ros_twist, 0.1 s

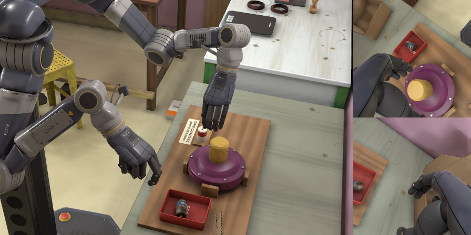R 366 -275 247, 0 0 -100, 97 -23 0, 60, tips 15 9 124, 23 84 126, 6 84 125, -10 40 66, -21 39 59. L 512 39 235, 8 25 -97, 27 93 26, 90, tips 15 6 125, 21 -100 126, 4 -99 125, -13 -100 122, -28 -100 105. Base. Camera 599 -1160 1123, -13 78 -61, 98 19 4

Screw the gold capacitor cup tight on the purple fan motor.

right_twist: {linear: {x: 0.000, y: 0.000, z: 0.000}, angular: {x: 0.00, y: 0.00, z: 0.00}}
right_gripper: {position: 0.060}
right_thumb: {thumb_x: 0.000, thumb_y: 0.000, thumb_z: 0.000}
right_index: {index_x: 0.000, index_y: 0.000, index_z: 0.000}
right_middle: {middle_x: 0.000, middle_y: 0.000, middle_z: 0.000}
right_ring: {ring_x: 0.000, ring_y: 0.000, ring_z: 0.000}
right_little: {little_x: 0.000, little_y: 0.000, little_z: 0.000}
left_twist: {linear: {x: -0.075, y: 0.078, z: 0.100}, angular: {x: -0.25, y: -0.04, z: 1.94}}
left_gripper: {position: 0.090}
left_thumb: {thumb_x: 0.000, thumb_y: 0.000, thumb_z: 0.000}
left_index: {index_x: 0.000, index_y: 0.000, index_z: 0.000}
left_middle: {middle_x: 0.000, middle_y: 0.000, middle_z: 0.000}
left_ring: {ring_x: 0.000, ring_y: 0.000, ring_z: 0.000}
left_little: {little_x: 0.000, little_y: 0.000, little_z: 0.000}
cmd_vel: {linear: {x: 0.000, y: 0.000}, angular: {z: 0.00}}
